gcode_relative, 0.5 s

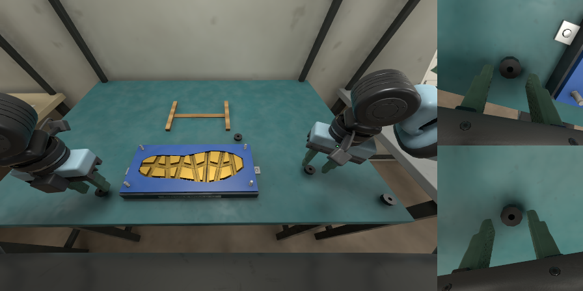R 418 -267 42, -1 -1 -100, 44 90 -1, 40. L 354 309 42, -1 0 -100, 11 -99 -1, 41. Base. Head 0 52. Camera 210 0 389, 62 0 -78, 0 -100 0

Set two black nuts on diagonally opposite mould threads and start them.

T1 G91 G1 X1.3 Y0.6 Z-5.1
T2 G91 G1 X1.5 Y0.6 Z-5.2 A0.0 B0.0 C-0.6 S41.1
